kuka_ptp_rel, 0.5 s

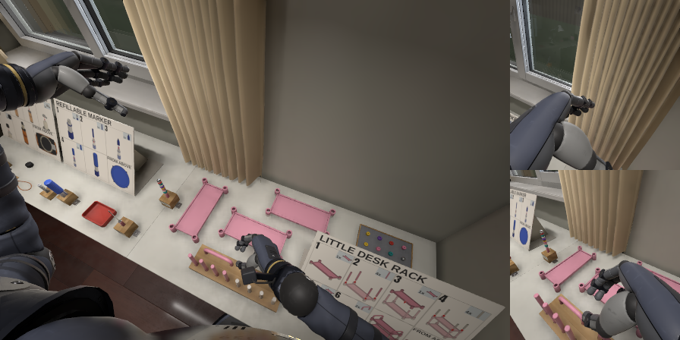R joints -2 22 -61 119 -10 -51 76, 297 84 210, -6 59 -80, 99 12 1, 24, tips 15 27 124, 24 66 125, 6 66 125, -10 40 66, -21 39 60. L joints 14 40 34 130 66 -91 55, 464 339 581, 39 -66 -64, -90 -42 -11, 96, tips 15 12 123, 21 -106 124, 4 -106 125, -13 -107 122, -28 -104 102. Torso joints 854. Base. Camera 122 13 847, 59 10 -80, 18 -98 0

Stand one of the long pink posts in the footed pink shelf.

R: PTP_REL {A1 -1.93, A2 -2.12, A3 -2.83, A4 -7.27, A5 -4.86, A6 4.37, A7 0.27}
R: GRIP(24.4)
L: PTP_REL {A1 0.08, A2 0.06, A3 -0.03, A4 0.01, A5 0.03, A6 -0.04, A7 0.07}
